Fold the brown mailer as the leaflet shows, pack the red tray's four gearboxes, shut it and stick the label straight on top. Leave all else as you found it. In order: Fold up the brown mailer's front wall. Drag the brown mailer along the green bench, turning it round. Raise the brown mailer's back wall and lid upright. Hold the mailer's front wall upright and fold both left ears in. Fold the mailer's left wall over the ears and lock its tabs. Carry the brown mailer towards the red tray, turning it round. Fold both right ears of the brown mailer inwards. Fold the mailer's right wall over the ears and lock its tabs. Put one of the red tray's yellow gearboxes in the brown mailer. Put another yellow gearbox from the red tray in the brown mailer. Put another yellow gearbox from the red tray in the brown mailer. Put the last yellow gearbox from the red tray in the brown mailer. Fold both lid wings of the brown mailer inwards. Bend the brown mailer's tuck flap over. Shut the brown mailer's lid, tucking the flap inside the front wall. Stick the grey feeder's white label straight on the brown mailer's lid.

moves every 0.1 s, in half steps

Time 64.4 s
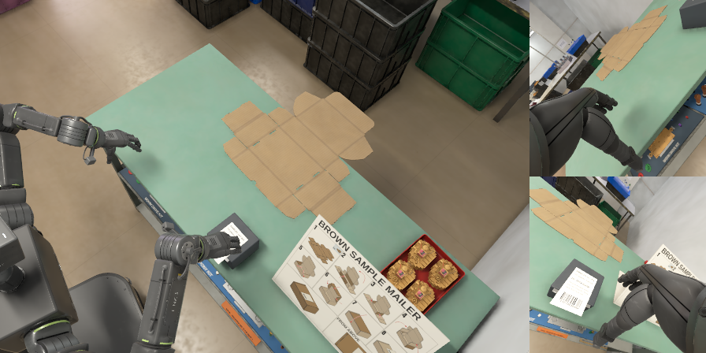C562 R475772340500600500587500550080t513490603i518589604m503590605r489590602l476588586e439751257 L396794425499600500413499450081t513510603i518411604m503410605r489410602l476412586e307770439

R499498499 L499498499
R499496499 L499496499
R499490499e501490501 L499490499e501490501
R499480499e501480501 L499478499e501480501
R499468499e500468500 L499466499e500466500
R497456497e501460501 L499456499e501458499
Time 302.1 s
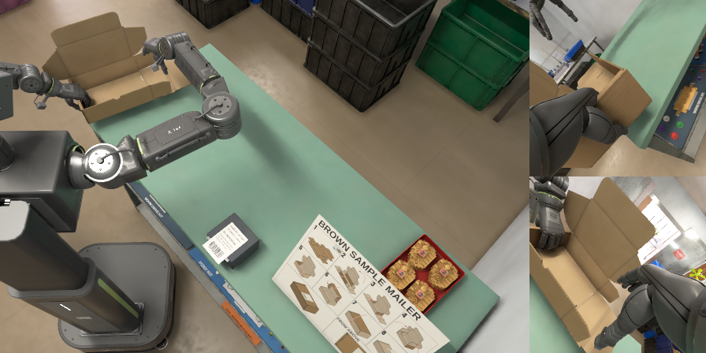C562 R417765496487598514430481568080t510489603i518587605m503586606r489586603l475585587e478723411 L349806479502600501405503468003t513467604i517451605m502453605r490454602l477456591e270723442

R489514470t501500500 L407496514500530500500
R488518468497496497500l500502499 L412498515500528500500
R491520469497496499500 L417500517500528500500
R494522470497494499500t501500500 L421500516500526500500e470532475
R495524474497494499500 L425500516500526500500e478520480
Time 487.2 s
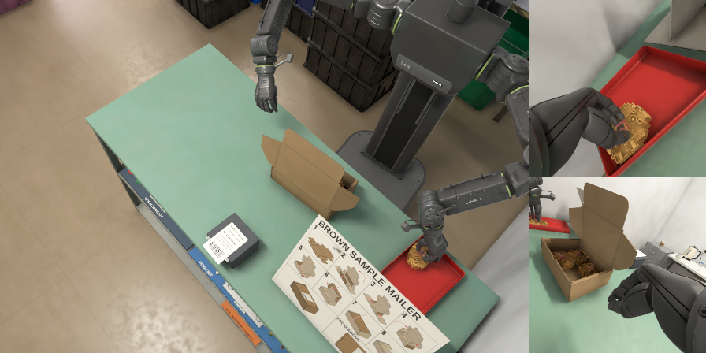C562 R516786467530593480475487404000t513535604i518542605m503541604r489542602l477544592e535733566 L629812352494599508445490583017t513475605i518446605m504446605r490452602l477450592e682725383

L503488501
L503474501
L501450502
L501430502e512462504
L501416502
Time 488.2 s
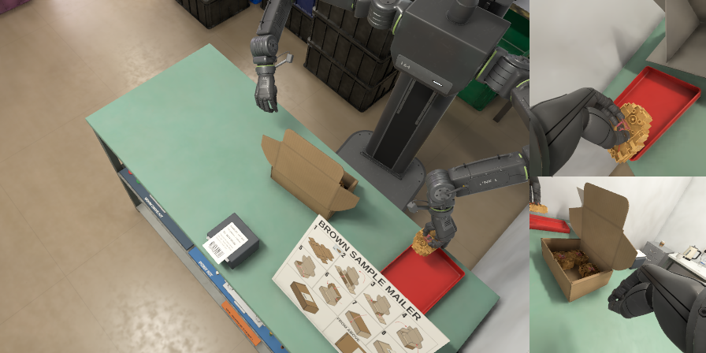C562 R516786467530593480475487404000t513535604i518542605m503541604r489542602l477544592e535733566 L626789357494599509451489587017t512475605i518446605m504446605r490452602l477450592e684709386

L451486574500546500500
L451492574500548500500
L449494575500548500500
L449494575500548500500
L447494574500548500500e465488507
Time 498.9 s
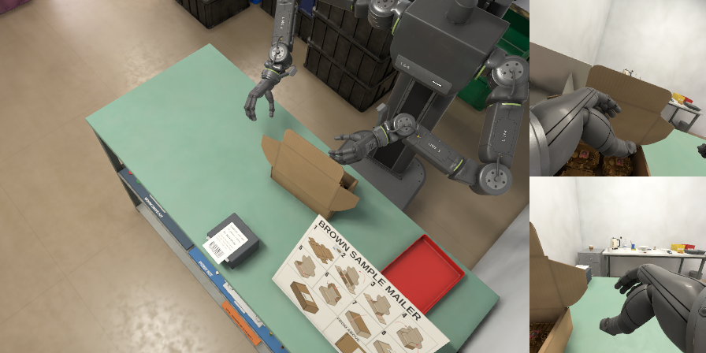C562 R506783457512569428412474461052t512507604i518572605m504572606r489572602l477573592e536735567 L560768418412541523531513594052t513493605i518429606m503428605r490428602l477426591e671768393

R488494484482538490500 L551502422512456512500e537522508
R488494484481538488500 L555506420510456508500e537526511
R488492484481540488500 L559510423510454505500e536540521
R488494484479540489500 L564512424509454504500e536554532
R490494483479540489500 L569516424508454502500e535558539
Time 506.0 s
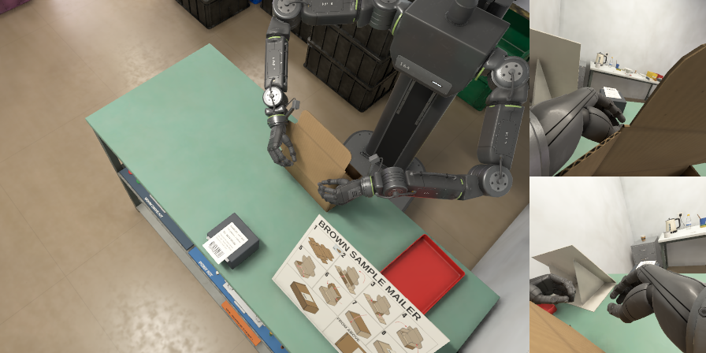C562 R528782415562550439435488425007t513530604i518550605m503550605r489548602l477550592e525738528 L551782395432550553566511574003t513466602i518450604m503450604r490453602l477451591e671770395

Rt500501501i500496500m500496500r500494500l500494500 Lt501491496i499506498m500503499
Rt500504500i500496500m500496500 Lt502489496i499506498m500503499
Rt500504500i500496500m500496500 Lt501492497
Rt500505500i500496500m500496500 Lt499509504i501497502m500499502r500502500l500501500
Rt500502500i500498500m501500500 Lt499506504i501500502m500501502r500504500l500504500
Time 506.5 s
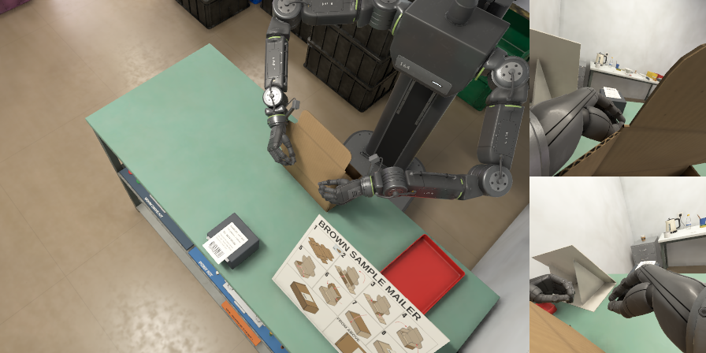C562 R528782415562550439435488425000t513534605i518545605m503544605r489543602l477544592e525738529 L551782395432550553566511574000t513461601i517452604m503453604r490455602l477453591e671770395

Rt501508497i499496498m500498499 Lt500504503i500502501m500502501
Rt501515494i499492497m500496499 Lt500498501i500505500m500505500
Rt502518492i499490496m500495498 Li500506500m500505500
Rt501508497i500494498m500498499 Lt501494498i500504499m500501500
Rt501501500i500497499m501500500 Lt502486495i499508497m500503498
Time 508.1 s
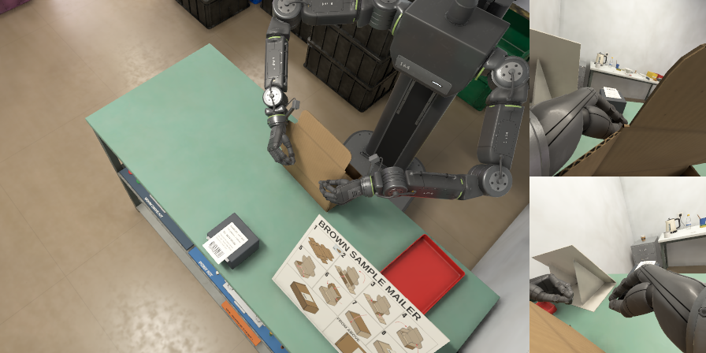C562 R528782415562550439435488425000t512536604i517544605m503542605r489543602l477544592e525738528 L551782395432550553566511574000t511465605i518458605m503458606r490458602l477456591e671770395

hold
L504498502i500499500
hold
hold
hold
hold
hold
hold
hold
hold
hold
hold
hold
hold
hold
Rt500503499
hold
hold
hold
hold
hold
hold
Rt501503499
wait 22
Lt501496499
hold
hold
hold
hold
hold
hold
hold
hold
hold
hold
hold
hold
Li500501499
hold
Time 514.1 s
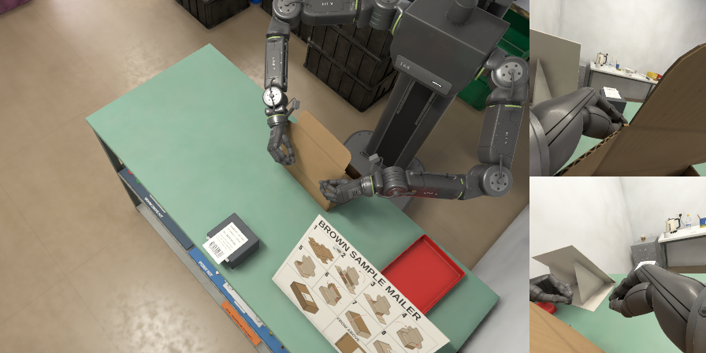C562 R528782415562550439435488425000t512537604i517544605m503542605r489543602l477544592e525738529 L551782395432550553566511574000t512464604i518458605m503458606r490458602l477456591e672770395

hold
Lt501497499
Lt501498499i500499500
hold
Lt501497499
Lt501496499i499500500
Li500500499
Lt501495499
hold
Lt501497499i500499500
Lt501498499
hold
Lt501496499
Ri500498500
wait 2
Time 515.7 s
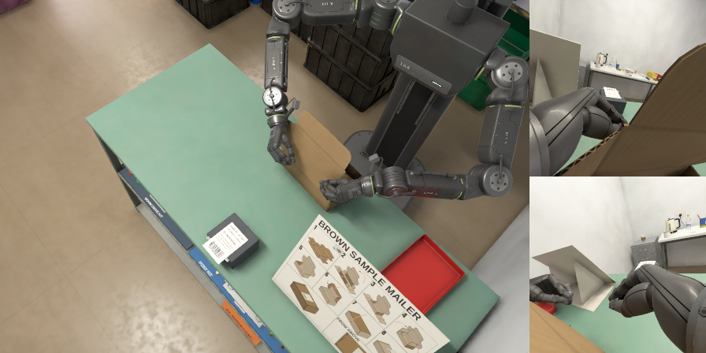C562 R528782415562550439435488425000t512537604i518545606m503542605r489543602l477544592e525738529 L551782395432550553566511574000t511465605i518459605m503458605r490458602l477456591e672770395

Ri500497499 Lt501497499
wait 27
Lt501496499
hold
hold
hold
Lt500497499
hold
hold
Lt501497499
hold
hold
hold
hold
hold
hold
hold
hold
Lt501496499
Li500501499
hold
Lt501497499
Lt501497499i500499500
hold
hold
hold
hold
hold
hold
hold
hold
hold
hold
hold
hold
hold
hold
hold
Lt500497499
hold
hold
Lt501497499
hold
hold
hold
Lt501496499
hold
hold
Lt501497499
hold
hold
hold
hold
Lt501496499
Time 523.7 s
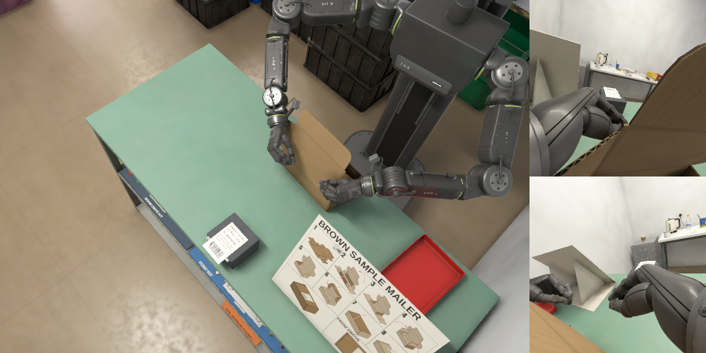C562 R528782415562550439435488425000t512537604i518544606m503542605r489543602l477544592e525738529 L551782395432550553566511574000t511465604i518458606m503458606r490458602l477456591e672770395

hold
hold
Lt501497499
hold
hold
hold
hold
hold
hold
Li500501499
hold
Lt501496499
Lt501497499i500499500
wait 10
Li501499500
hold
Lt500497499
Li500498500
hold
hold
Lt501497499
hold
hold
Li500499500
hold
hold
Lt501496499
R497498502m500501500 L502498496t501497499i501498500r500499500l499499500
R476494510t500496501i500504500m500507501r500506501l499506501 L502494476t500504500i501491502m500494500r499493501l498493501
R452488522t500484501i501515501m500513501r500513500l499515501 L506490452t500516501i502482502m499483501r499484501l498484501
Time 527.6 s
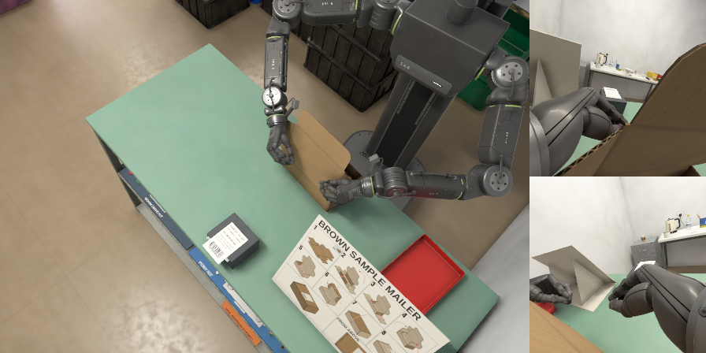C562 R528782415562550439435488425000t512536604i518544606m503543605r489543602l477544592e524737529 L551782395432550553566511574000t511465604i519459605m503458605r490458602l477456591e672770394

R444484538t500478501i501519500m500520500r500521500l500520500e501484525 L521486438t500523500i500476501m500480500r500482500l500481501
R447484555t500481500i500517500m500516500l501516499 L537486438499498503500t501519500i500481499r500483499l500486500
R453484566i499509499m500511499r500511499l501510499 L550486444500492504500t501510499i499489498m501491499l501491499
R455482569500504500500 L559486451501488506500i499496499l501495499
R459484571501514502500 L567486460504484507500m500497500
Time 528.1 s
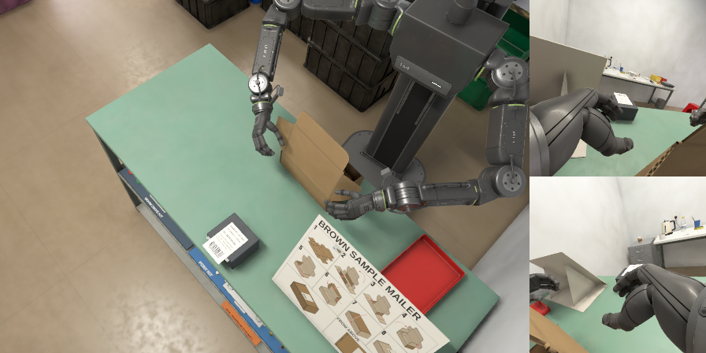C562 R515779426561550439435488425039t512514605i518565606m503565605r489565602l477567592e525734537 L558780381429549551563512577040t512487604i519434606m503436605r489435602l476434592e678765391

R464484573502526503500 L570488469505482509500i499500500
R468484575505536504500 L575490485503482510500t501499501i499501500
R472484578505540504500 L577492500503482510500
R475484578506544506500 L574496518503482510500
R483484576506544506500 L568498536503482510500
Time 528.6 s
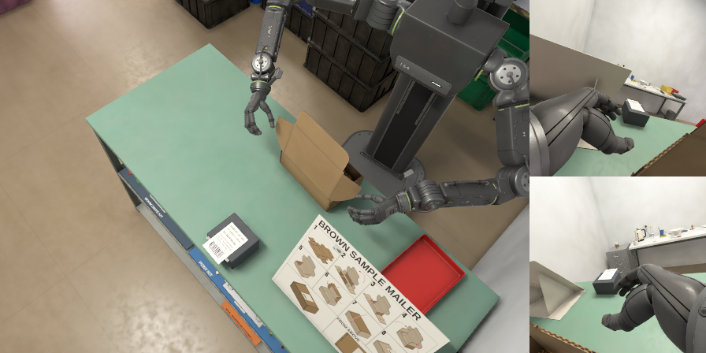C562 R507776442543553427418488444040t512513605i518565605m503566605r489566602l477568592e529731554 L574777378420543541551514585040t513487605i517434606m503434605r489434602l477432592e694771395

R507486570506544506500 L559502551503482510500
R534488561505544504500 L547502556503484510500
R562490549505544504500 L532502541504488507500
R570490535505540504500
R554492519505528504500
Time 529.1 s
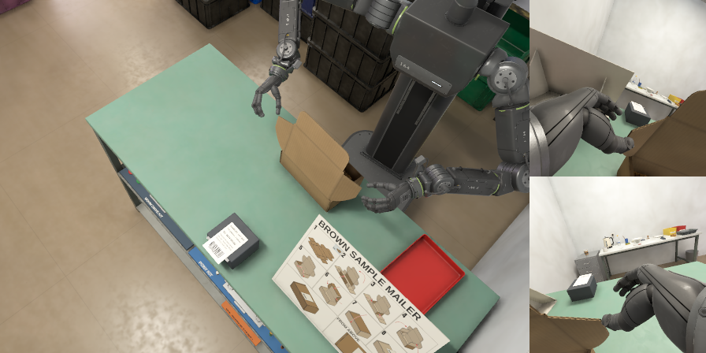C562 R513774455515557419405486473040t512513605i518566605m503566605r489566602l477568592e537734568 L583777386413537533541514590040t513487605i517434606m503434605r489434602l477432592e702782405

hold
hold
hold
hold
hold
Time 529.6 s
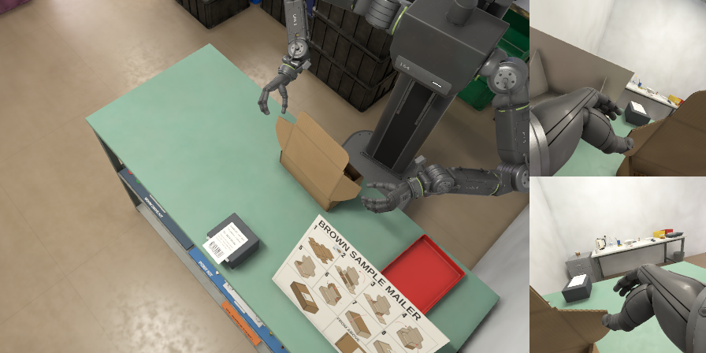C562 R516773456509558419403486479040t512513605i518566605m503566605r489566602l477568592e537734569 L583778386413537533541514590040t513487605i517434606m503434605r489434602l477432592e702783405

R504500500t500502500i500499500l500501500 L499500503t500499500i500501500m500501500
R510510494498500504500t500503500r500497500l500497500 L490508511498496504500t500496500i500502500r500503500l500503500
R519522484496500505500t501509499i500496500m500499500r500494500l500494500 L480514521497492507500t500489498i500506499m500503499r500506500l500506500
R522528478t500502500i500498500m500498500r500498500l500500499 L469518523t500496500i500505500m500505500r500504500l500504500
R523528472t500504500i500495500m500496500r500495500l500497500e475494454 L466516521t500497499i500503500m500501500r500505500l500505500e471530522
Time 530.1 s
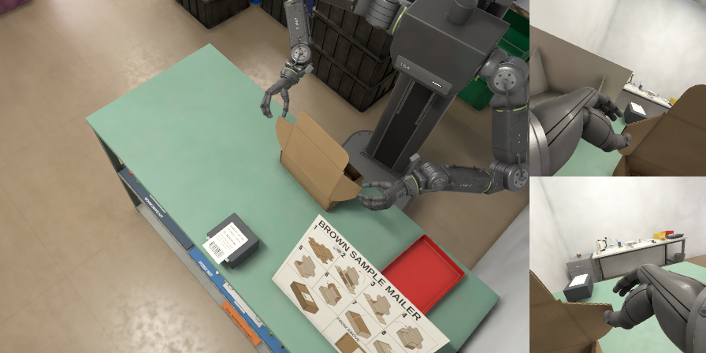C562 R518776453508557418404483479032t513519604i518563605m503565605r489562602l477564592e535733565 L579780389411535530537516591029t513479604i517439605m503437605r489439602l477437592e699788410

R519526473t500503500i500495500m500496500r500495500l500496500e476500456 L464514514t501490498i500506499m500503500r500504500l500504500e460522515
R517522474i500495500m500494500e481504460 L469512511t500497500i500504500m500504500r500504500l500504500e463518513
R514516480t500504500i500494500r500495500l500495500e485504467 L476508510t500498501i500505500m500505500r500505500l500505500e469516511
R511512487t500503500m500496500l500495500e490504476 L484506508t499501501m500505500e479508508
R508506493t500503500m500496500 L491502505m500505500e488504503
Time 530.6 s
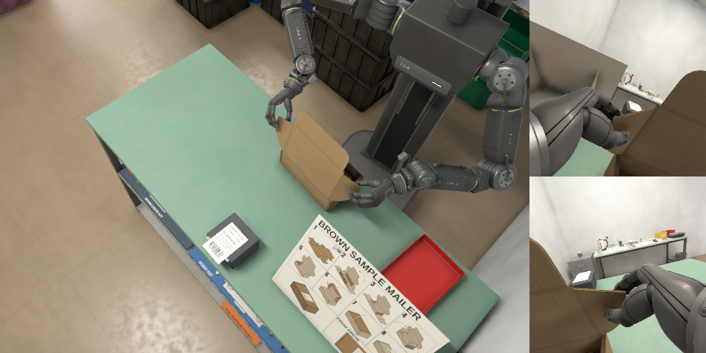C562 R521781448508557418404483479021t513523604i518555606m503558605r489555602l477558592e531733558 L573782391411535530537516591019t513476604i517445605m503443605r489445602l477444592e692792412

Rm500496500 Lt500494498i500504499m500502499e494502501
Rt500505499i500496499m500499500 Lt500499500i500501500m500501500
Rt501512497i500492498m500498500r500495500l500495500 Lt500496499i500502500m500501500r500504500l500504500
Rt500503500i500495500m500496500l500494500 Lt501490497i500505499m500503500r500505500l500505500
Rt499501501r500495500l500494500 Lt500498500i500504500m500504500
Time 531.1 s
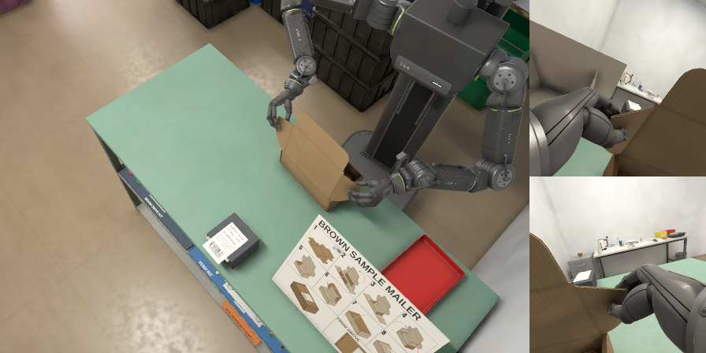C562 R521782448508557418404483479008t513531603i518548604m503554605r489552602l477552592e531734557 L572783391411535530537516591010t513470603i517449605m503447605r489449602l477447592e691792413

Rt499495501i500498501m500496500r501501500l500494500 Lt500500501i500503500m500504500r500505500l500505500
Ri500496500m500496500l500494500 Li500502501m500504500r500505500l500505500
Ri500495500m500496500l500495500 Lt500499501i500504500m500504500r500505500l500505500
Rt500498500i500495500m500495500 Li500504500m500504500r501505500l500504500
Rm500495500 Lt500497500i500505500m500504500l500503500
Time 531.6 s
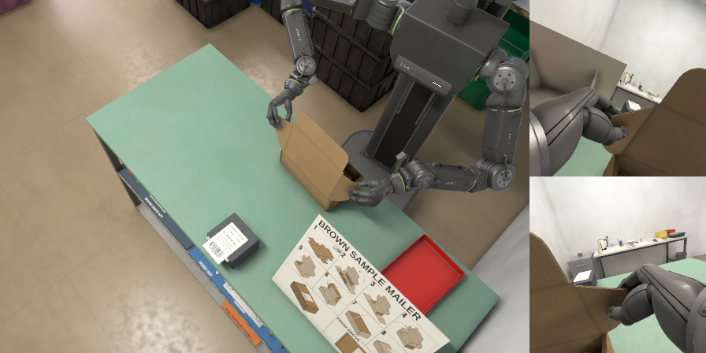C562 R521782448508557418404483479007t512526604i518544606m503548605r490553602l476544592e531734557 L572783391411535530537516591003t513469604i517454605m503453605r489456603l477454592e691792413

Rt500501500i500498499m500499500r500499500l500498500 Lt500499500i500504500m500504500r500501500
Rt501512497i499494497m500499498r500498499l500498500 Lt500498499m500501500r500502499l500502500
Rt502521492i499490495m500497497r500497499 L501500502t501488496i500506497m500501499r500503499l500502500
Rt503522491i499491495r500497499 Lt502478491i499510495m501503498r501504498l500502500
Lt503474487i499512493m501505497r501504498
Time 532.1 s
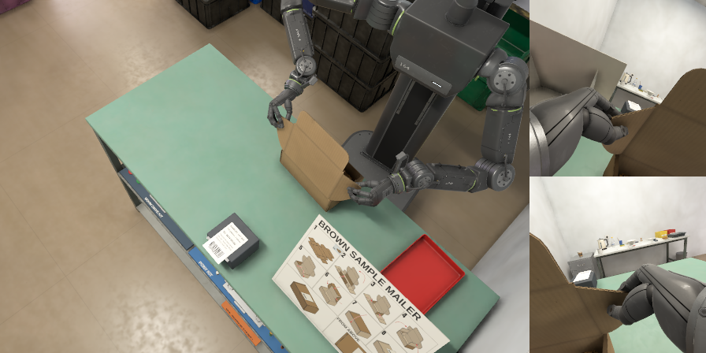C562 R521782448508557418404484479000t512529604i519539604m503544603r490550601l476542592e531734557 L572783391411535530537516591000t513468604i518457605m503456604r489457603l477457592e691792413

Rt503523491i498490495m500496499l500498500 Lt503475488i499512494r501505498l501502499
Rt503525490i496489495m501495499r500499500 Li498513494r501504498
R503498501t504525489r500499500 Lm500505498
Ri499488494r500499500 Lt502475488
Rr500499500 Ll499500500
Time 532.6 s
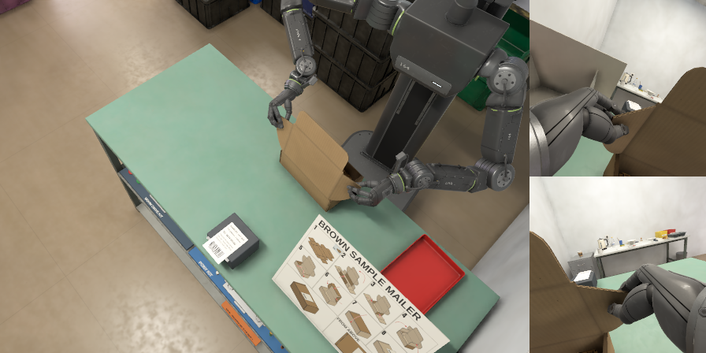C562 R521782448508557418404484479000t512530604i517539605m504543604r490548601l476540592e531734557 L572783391411535530537516591000t515468604i523458605m504457604r490458602l478459591e691792413

R503498501498502501500
R507500503496502500500t504523490i498487493m500494497r500498499 L505498504501498502500i493513493m500503498
R510500505490504499500 L506498506501494502500t501474487l501501500
R512502509489508497500 L506500510501492502500
R515502510489510497500 L504500511501490502500
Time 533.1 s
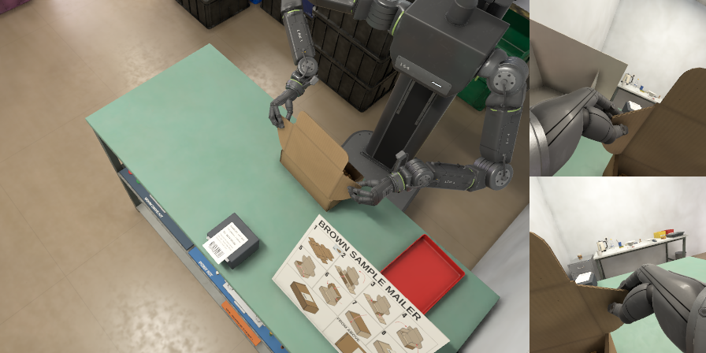C562 R522782448507554416403483482000t512531603i518540605m504543604r490548601l477540592e531734557 L572783392410535528535516592000t514467604i519457605m504457604r490457602l478458592e691794415

R514502508489512497500e499512494 L504500511501488502500
R515502505490512499500e497514490 L504500511501488502500
R516504504492512498500t505522490i498486493m500493496r500499500e496514489 L504500511501486502500
R518502503492512498500e496516481 L504500511504486502500
R520502502491514496500e495520484 L503500512504486502500
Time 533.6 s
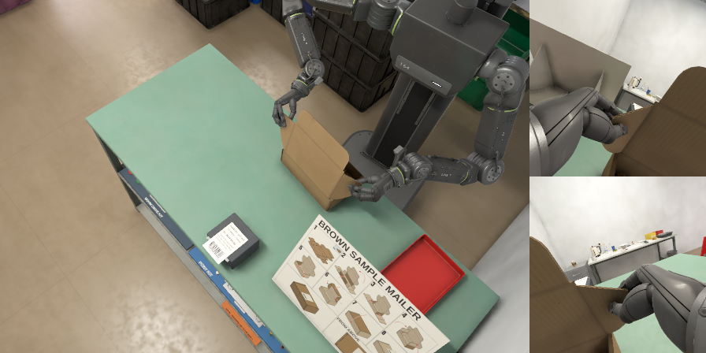C562 R524782450499548412402484492000t512532603i518541605m505544604r490548601l476540592e530737556 L573783394408534519526515595000t513467604i519457605m504457604r490457602l478458592e688799423

R520502502491516496500e497530483 L503500512504486502500
R519504500492516498500e497534483 L501500513502484503500t503476488i497515493m500505498l499501500
R519504500492516498500e499538482 L501500513502484503500
R520504498492516498500t505521491i498484492m499492495r500498499e499542479 L498500513502484503500
R520504498492518498500e498542478 L498500513503484501500
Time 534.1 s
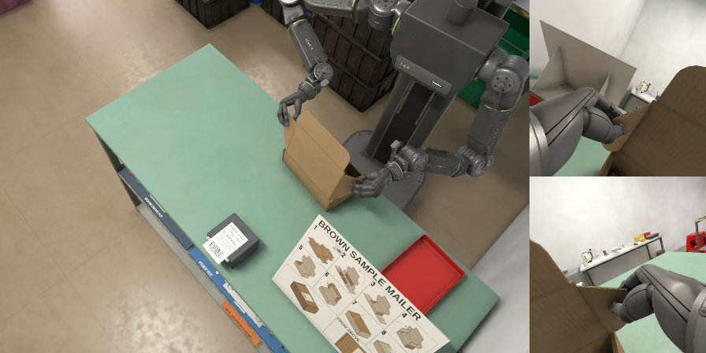C562 R527783450491543410401485503000t512532603i517541605m504544604r490548601l476540592e530743553 L573783395406532510515514598000t514467604i518456605m504457604r490458602l477460592e684804433

R520504495492518498500e498544473 L498500513504484502500e475514540
R523502491490516499500e501550471 L499500514504482502500e479512536
R533502480490512499500e515582479 L498500513502484503500e481508530
R527502484492512498500e539616500 L498500513501484502500r500501499e481508527
R519500489492514498500e566642512 L497498514501486502500e479506527
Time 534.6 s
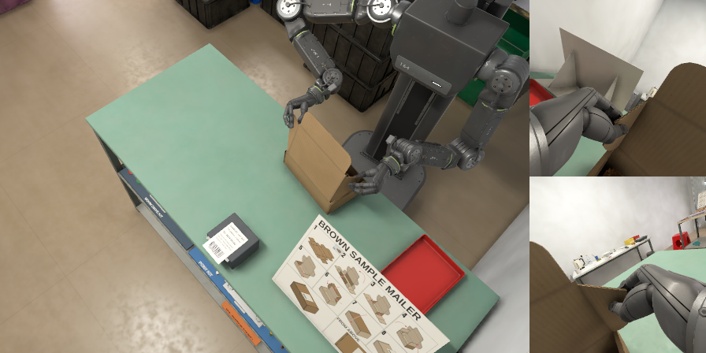C562 R531783448480537410402488517000t512533603i518542606m501545604r489548601l475537591e532757550 L573784397405531497501512599000t514466604i518454606m504456604r490459601l477460592e680807441

R510500494492518498500t504518491i497481490m503490495l502503501e587652513 L494498517504484502500e475506529
R503502493491520501500e591638499 L491498517504482502500e472504526
R499504487493520500500e578612481 L488498512504480502500t502477489m500507497r500499500e469500519
R496502477493516500500e558584465 L486498508505478501500e467498511
R494500466492514498500e548568455 L484498505505476501500e463496504
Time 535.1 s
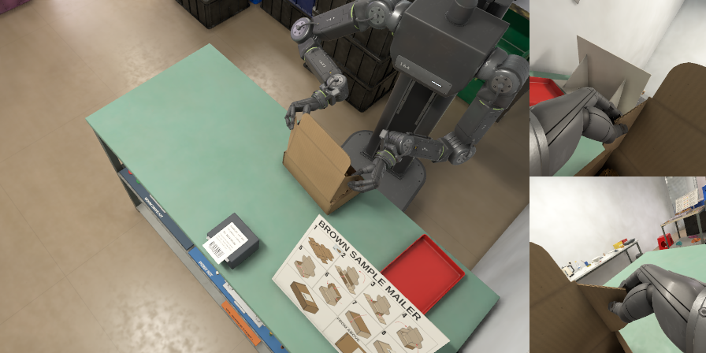C562 R531783447468534412405490531000t513533603i518542605m507544603r490548601l476537591e548783549 L572784398406530482484510598000t514466604i518454606m503456605r490458601l477460592e675807446

R494500459492512498500e544560448 L483498503505474501500e460494499
R495498456495510499500t503518492m497489494l502503501e545556443 L480498502505472501500e455490495
R494498455495510499500e546552440 L479496501505470501500e452488489
R493496453495508499500e547548439 L479498501504470500500e449486484
R489496455i497479489m497488493l502505502e543540444 L481496500503476501500e454486481
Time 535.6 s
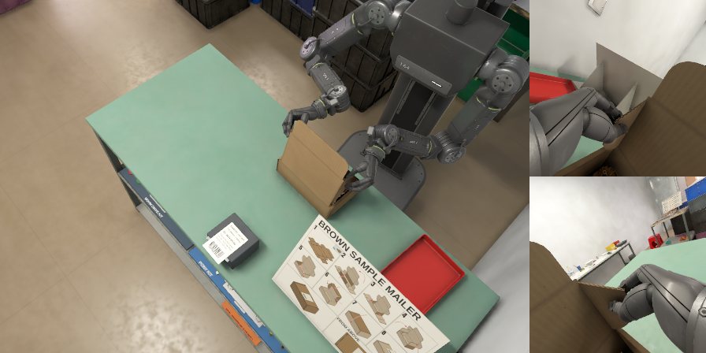C562 R528783439460531414409494540000t514534603i518543606m507544603r490547601l477535590e557794538 L569784396413530462462506592000t514466604i518453606m503455605r490458601l477460592e665806445

R487496459497498499500e535530458 L482496497503484501500t501478489m501507496r500501500e464486479
R487496466500494500500t503517493i497480490e525520471 L485496495503490501500e473486479
R488496472500490500500t503516493m500489494l503507503e515512479 L488496496502494499500e479488477
R491496477501490502500e511508484 L491498496502496499500e483490480
R495498480i497478489l504507503e511508487 L492498498
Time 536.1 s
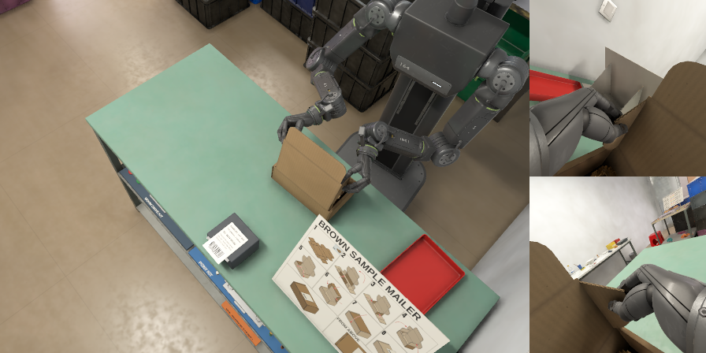C562 R523783433462532413408496539000t514534603i518544606m506545604r490547601l476535590e563799532 L567783394418531452451505587000t514465604i518453606m504455605r490458601l477460592e659803441

R501498486501494502500i497477488m498487492e510506489 L493498500
R504496491
hold
Lt500479490i498519491m500508496r500502499
Rt502516493m499488493l505508502
hold
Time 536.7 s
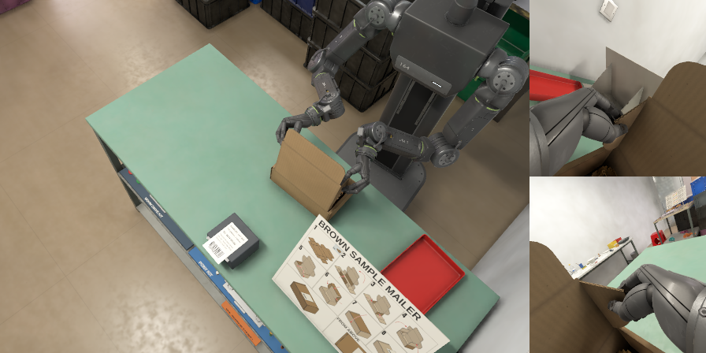C562 R523783432463532413407496538000t514534603i518544606m505545603r490547601l476534590e564800530 L566783393418531452451505587000t514466604i518454606m503455604r490459601l477460592e659803441

R504498495499494503500t501508497i499488495m499493497l502503501 L499498505t500489495i498510496m501504498r500501500
R502498496501492502500t499500500i500499500m499499500l500500501 L502498503500506500500t500499500i499500500m500499500r500499500
R501498497502490503500t500499500i499501500m500501500r500501500l500500501 L504498500t500501500i500499500l500499500
R497498499502490503500t500498500i499501500m500501500r500502500l500502501 L509498495499508498500t500501500i500499500m500498500r500498500l500498500
R496496500502488503500t501500500i499498500m500499499r500501500l500500499 L511498491499508498500r500499500
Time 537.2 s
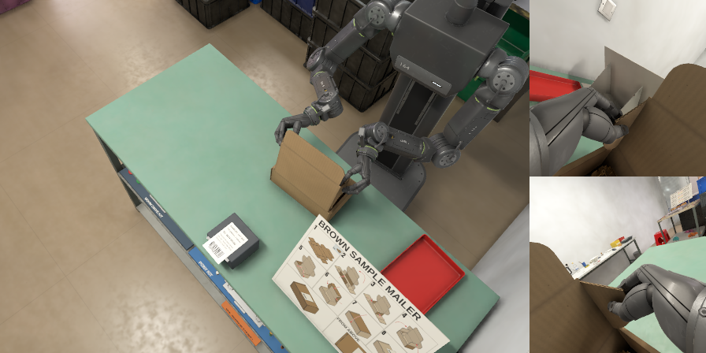C562 R522783432466532411406495534002t514533603i518547607m505548605r490549601l477536591e563799532 L567783393417531454453505588003t514467604i518451607m503454605r490457601l477459592e660803440

R492496502502486503500t500499500i500499499m500499499r500501500l501500500 L512498488499508498500t500501500i500500499r500499500l500498500
R492496502502486503500t500494500i500505499m500504499r500506500l501506501 L513498487499508498500t500505500i500495499m500495500r500494500l500494500
R489496502504486502500t499489501i500514498m500512500r500511501l502521501 L512498486499506498500t499511500i500488498m500490500r500488500l500483500
R492496502504488502500t499495501i500513498m499507500r500505501l502517501 L513498487499506498500t499505500i500494499m500495500l500489500
R493496504504490502500t499492501i500510498m499510500r500508501l500517500 L512500488t499508500i500494500m500493500r500487500l500491500
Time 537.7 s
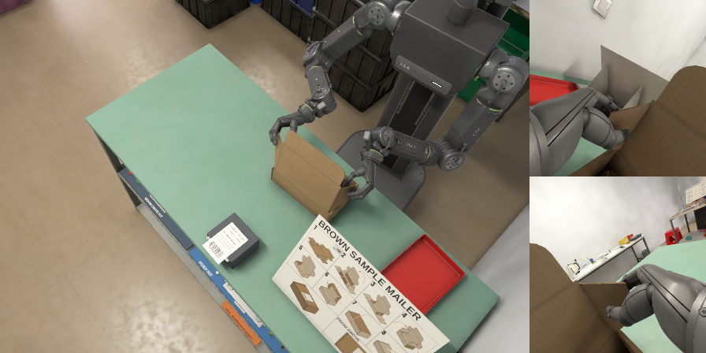C562 R520783432475533409403492524020t513525604i518557605m505557605r489560602l477551592e559796536 L569783390415533458457506590019t513475604i518443605m503445605r490446601l477445592e664803437

R495498515501492502500i500502500m498506500l500510500 L516500495500504500500i500498501r500491500l500494500
R497500530501496502500t500490500i500504500m497511500r500508499l500515499 L520502502t499510500i500494500m501491500r500492500l500490500
R496502544t500493500i500502501m499504501l502512499 L530502510t500505501i500497500m501495501r500498501l500494500
R499504552t500492500i500506500m500504500r500508499l502513498 L537504515t500508501i500494500m500493501r500496501l500492500
R495504550m501501500l501513498e495480554 L543504514t500504500i500497500m500497500r500498500l500496500
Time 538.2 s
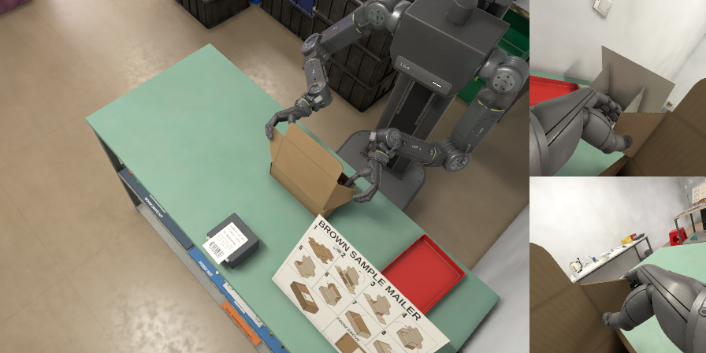C562 R519783438477534409403491521038t513515604i518565605m503567605r490570602l478565591e558793545 L574784391415533459459506591035t513484605i518437605m504437605r490436602l477435592e669804437

R490504546t500494500i500506500m500504500r500507500l501514498 L545506508t500507500i500493500m500494500r500494500l500493500
R484500535i499505500l501514498 L542504496t500502500i500497500m500497500r500497500l500498500e540502492
R478498522t500496500m500504500r500502500l500503500 L533500485t500505500i500494500m500494500r500494500l501497500
R479496512i500502500m500502500r500497500l499497502 L524500481m500496500l500497500
Rt500498500r500495500l498495502 L513498487r500497500
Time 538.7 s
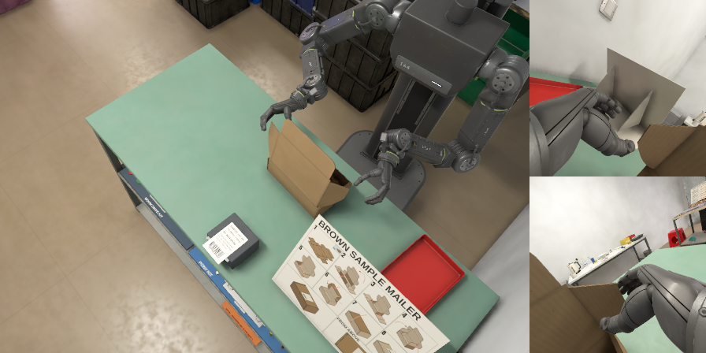C562 R515784445477534409403491521051t513508605i517572605m503571605r490576602l478577590e556789553 L581784390415533459459506591050t512491605i518429605m503429605r489429602l477428592e676805437

hold
Rl500498501
hold
Rl500499500
R501500513500504500500t500499500m500501500r500501500l500501500 L496500489500504500500t500502500i500499500m500499500r500499500l500499500
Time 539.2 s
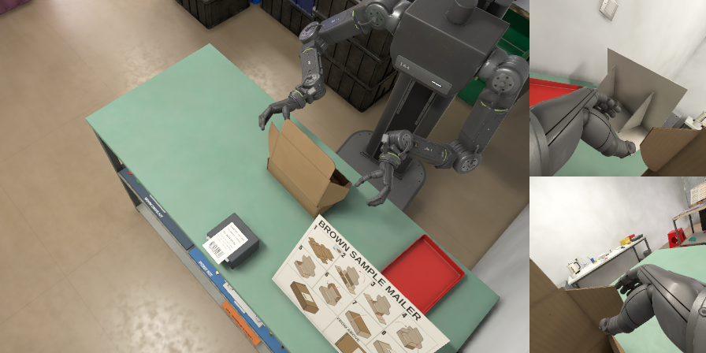C562 R514784445477534409403491521052t513507605i518572605m503572605r490572602l477574592e556788553 L582784389415533459459507591052t512492605i518428605m503428605r489428602l476426592e677805436

R501504537499512498500l500501500 L485498467499508498500
R491504555499520498500 L476498449499512498500t500501500
R477502558499524498500e515500526 L471496440499514498500
R460498545499526498500e506502506 L466496443501514497500
R450494525499528498500e497506483 L455492452501514497500
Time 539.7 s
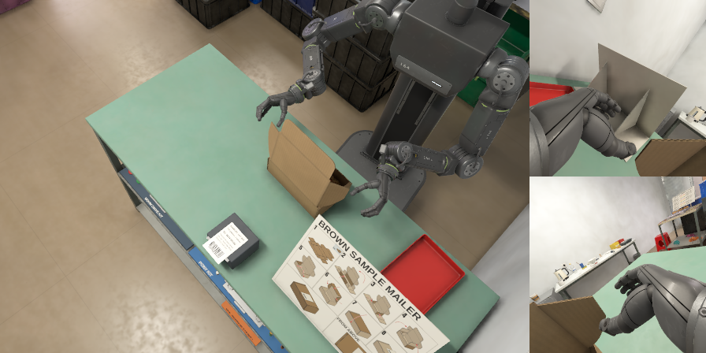C562 R510784455466534412406492533053t512506605i518572605m503572605r490573602l477575592e559788558 L576784380412534466466507594054t512494605i518427605m503428605r489427602l476425592e675802429

R449490500499528498500e493518453 L460490468499512498500
R456488477500528500500e492526428 L474492483
R475488466500520500500t500499500i500501500m500501500r500501500l500501500 L489496497499508498500t500501500i500499500m500499500r500499500l501499500
R495490473 L495498508499510498500
R510494482500498500500 L494498513497516499500
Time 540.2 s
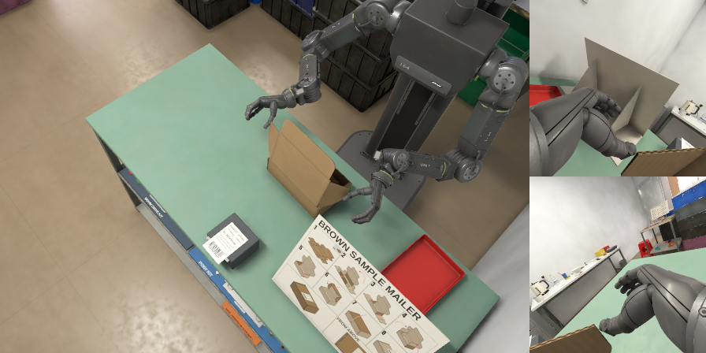C562 R501783452452534419413493549054t512506605i518573605m503573605r490574602l477575592e558793546 L570783376410535472474508596055t512494605i518427605m503427605r489426602l477425592e672799424

R517498490501490502500t500499500i500501500 L491498517497520499500
R523500491502482503500 L490498518496522498500
R523502488505474504500 L489498516496526498500e519484470
R523500488505468504500 L488500514495528496500e522480463
R524500486505464504500 L488498514495532496500
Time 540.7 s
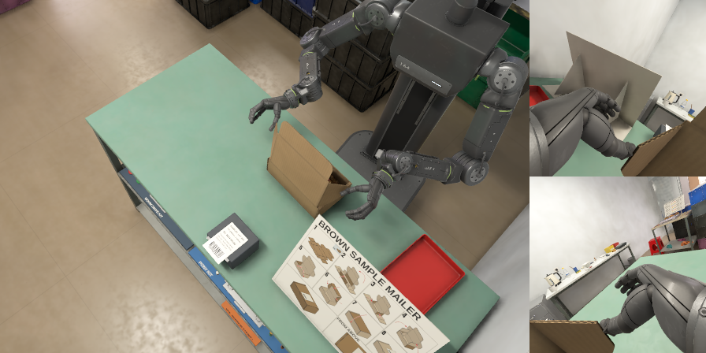C562 R506783449463535414407491536055t512506605i518574605m503573605r490574602l477575592e556790550 L567783380408536487490511599055t512494605i518427605m503427605r489426602l477426592e675797420

R523500484505460504500t500498500 L486498515495534496500
R524500481506458506500e466452537 L481498516495534496500t501501500
R523500479508456505500t501498500 L480498517495534496500
R522498475508454505500 L480498517495534496500
R521496473506454506500 L481496516495536496500t501502500
